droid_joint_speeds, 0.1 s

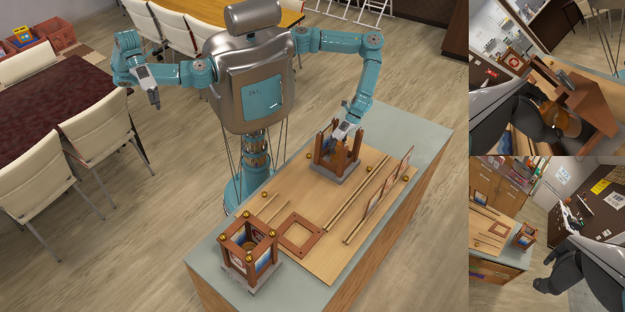R joints 78 111 -19 112 114 -101 14, 240 -470 1355, 1 0 -100, 100 0 1, 20, tips 15 22 124, 15 71 126, 7 43 74. L joints 89 60 -111 107 105 -36 -43, 417 216 943, 0 2 -100, -25 97 2, 52, tips 15 -11 125, 21 -79 126, 4 -78 126. Torso joints 381. Base. Camera 1279 -565 2101, -65 22 -73, 42 90 -10

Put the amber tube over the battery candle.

[0.00, 0.00, 0.00, 0.00, 0.00, 0.00, 0.00, 0.79, 0.000, 0.000, 0.000, 0.000, 0.000, 0.000, 0.000, 0.000, 0.000, 0.00, 0.00, 0.00, 0.00, 0.00, 0.00, 0.00, 0.41, 0.000, 0.000, 0.000, 0.000, -0.016, 0.000, -0.001, -0.026, 0.001, 0.000, 0.000, 0.000, 0.00]
